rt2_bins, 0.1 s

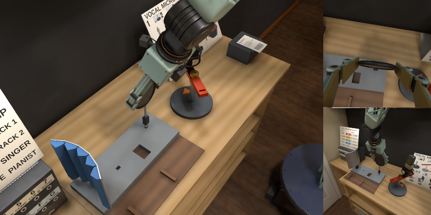R 879 366 1025, 39 -14 -91, -36 -93 -1, 112. Base. Camera 639 995 1711, 19 -64 -75, -96 -29 0

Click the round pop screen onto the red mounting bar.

0 128 128 130 128 128 128 107 128 128 128
